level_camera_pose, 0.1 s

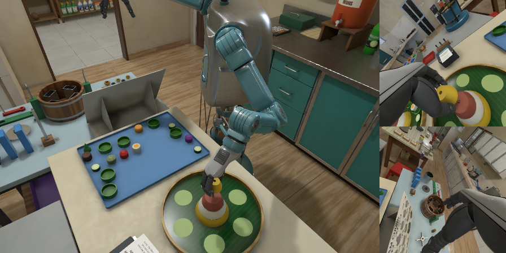R -296 335 1103, 0 100 0, -100 0 -3, 96, tips 15 -12 123, 21 106 124, 4 106 125. L 71 649 481, -1 100 -1, 65 2 76, 41, tips 14 -16 124, 21 -72 125, 4 -71 125. Base. Camera 813, 0 65 76, 100 0 0
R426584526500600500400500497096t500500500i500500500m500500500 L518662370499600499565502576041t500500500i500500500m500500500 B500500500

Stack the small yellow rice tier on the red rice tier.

L518663370499600499565502576026t501489499i500507499m500503500
